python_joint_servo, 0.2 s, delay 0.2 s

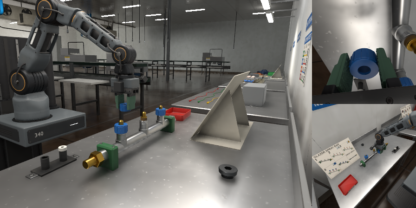R joints -14 23 101 0 55 -78, 504 108 1004, 1 0 -100, 100 3 1, 39. Torso joints 512. Camera 1023 -526 1178, -51 84 -20, 85 52 2
arm.servo_j([-0.239, 0.402, 1.764, -0.005, 0.964, -1.360])
arm.gripper.move(0.039)
torso.move(0.512)

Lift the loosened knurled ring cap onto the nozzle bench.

arm.servo_j([-0.244, 0.422, 1.842, -0.002, 0.863, -0.572])
arm.gripper.move(0.001)
